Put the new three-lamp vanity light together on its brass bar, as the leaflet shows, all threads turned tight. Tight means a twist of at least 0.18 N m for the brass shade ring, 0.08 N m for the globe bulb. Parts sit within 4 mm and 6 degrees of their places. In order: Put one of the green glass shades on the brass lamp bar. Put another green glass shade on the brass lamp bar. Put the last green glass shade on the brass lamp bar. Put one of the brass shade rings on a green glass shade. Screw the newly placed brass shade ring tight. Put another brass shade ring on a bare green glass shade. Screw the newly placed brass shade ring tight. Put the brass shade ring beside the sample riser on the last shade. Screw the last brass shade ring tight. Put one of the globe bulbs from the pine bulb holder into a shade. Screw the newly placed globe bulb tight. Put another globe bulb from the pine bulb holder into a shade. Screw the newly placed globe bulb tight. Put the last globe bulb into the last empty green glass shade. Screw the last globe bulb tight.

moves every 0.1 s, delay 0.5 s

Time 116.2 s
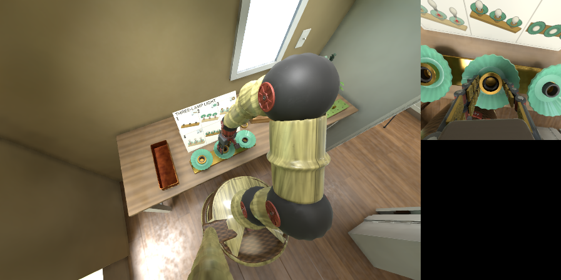C562 R526703342500600500586499551055e537542292

R500499499501556501500
R500499499501557501500
R500499499501557501500
R500499499501556502500
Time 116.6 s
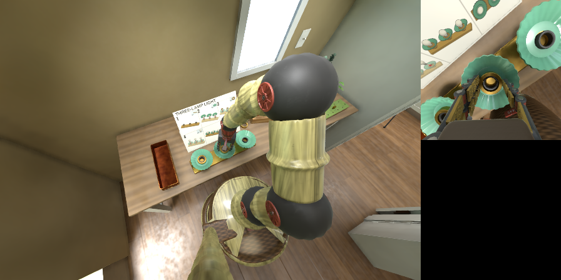C562 R526703342501600500596499470055e537542292

R500499499501556501500
R500499500501557501500
R500499500501557500500
R501499500501556500500
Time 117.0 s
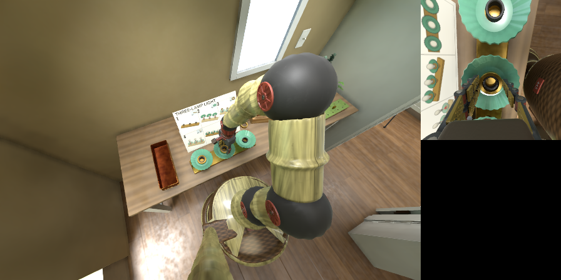C562 R526703342501600499543499410055e537543292

R501499500501552500500
R501499500501534500500
hold
hold
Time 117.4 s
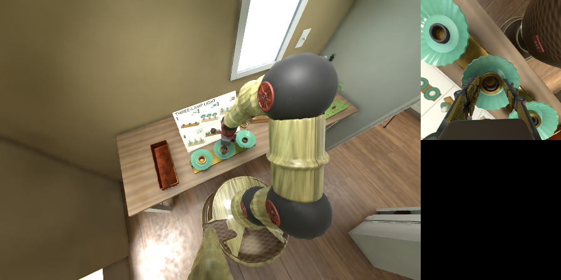C562 R526703342500600499462499407055e537543292

hold
R501499500501500500510
hold
hold
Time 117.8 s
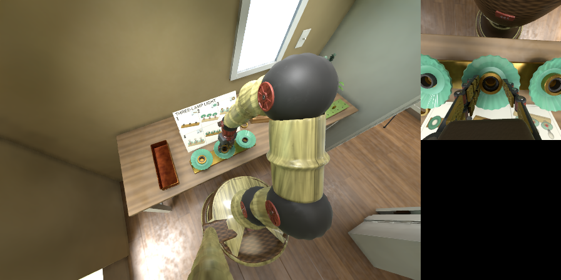C562 R526703342500600500412500453055e537543292

hold
hold
hold
R501498499500488500500
R501498499500467500500
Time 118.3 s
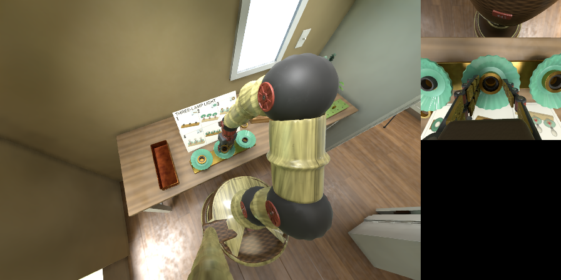C562 R526703342500600500411500455055e537543292

R501499499500452500500
R501499499500447499500
R501499499500446499500
R501498499500446500500
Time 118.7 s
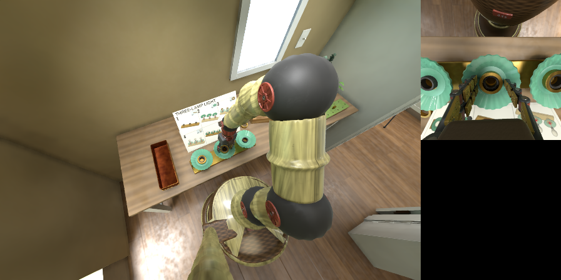C562 R526703342500600500411500455065e537543292

R501498499500447500500
R501499500500447499500
R501499499500446499500
R501499499500446500500
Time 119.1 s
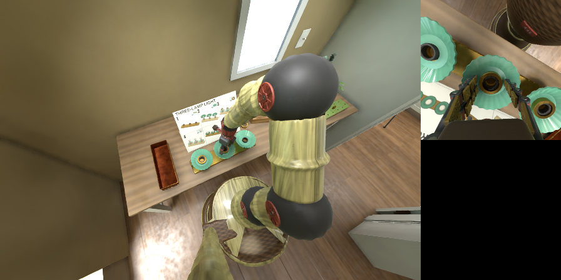C562 R526703342500600500452500412065e537543292

R501498499500446500500
R502498500500446500500
R501499500500447499500
R501499499500447499500
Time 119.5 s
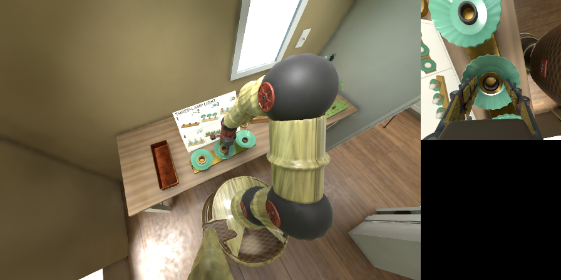C562 R526703342500600500529500404065e537543292

R501499499500446500500
R501498499500446500500
R501498499501446500500
R501499499501446499500
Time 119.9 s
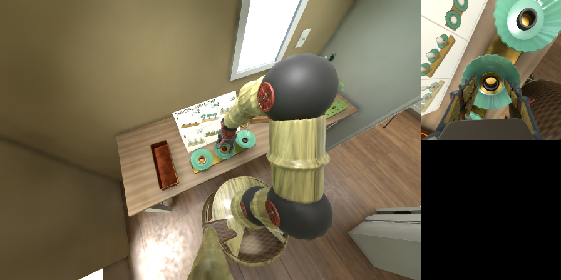C562 R526703342500600500588500453065e537543292

R502499499500447499500
R501499500500447499500
R501498500500458500500
R501498499500479500500
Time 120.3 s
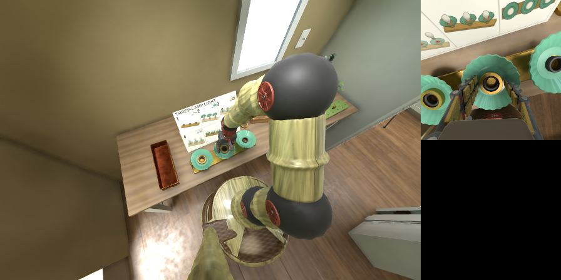C562 R526703342500600500596500530065e537543292

hold
R501499499
R501499500500500500483
hold
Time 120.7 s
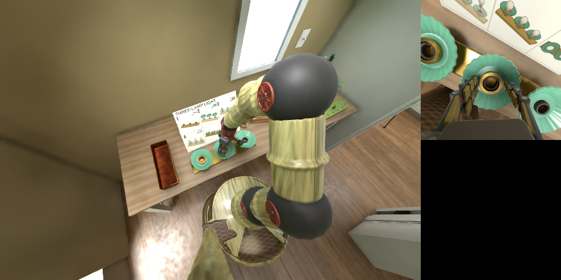C562 R526703342500600500547500588065e537543292

hold
hold
hold
hold
